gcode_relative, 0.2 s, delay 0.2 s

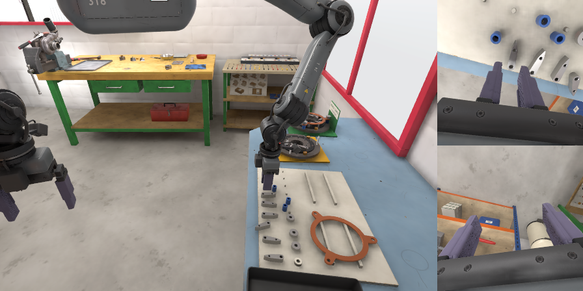R 308 -243 259, 0 0 -100, 0 100 0, 94. L 191 342 70, 0 0 -100, 95 -32 0, 26. Base. Camera 753 -5 613, -82 25 -52, 30 95 -1

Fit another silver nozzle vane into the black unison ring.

T2 G91 G1 X0.5 Y-0.7 Z-2.7
